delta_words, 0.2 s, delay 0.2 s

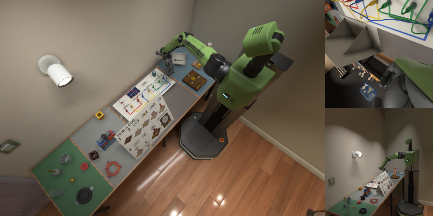R 79 1014 810, 30 -56 -77, 0 81 -58, 14, tips 17 26 106, 18 67 108, 6 43 75, -10 40 66. Base. Camera 1238, 1 90 44, 100 -1 0

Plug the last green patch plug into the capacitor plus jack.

R right 2 tipnear 1 tipleft 3 close 1t500500500i500501499m500500500r500500499
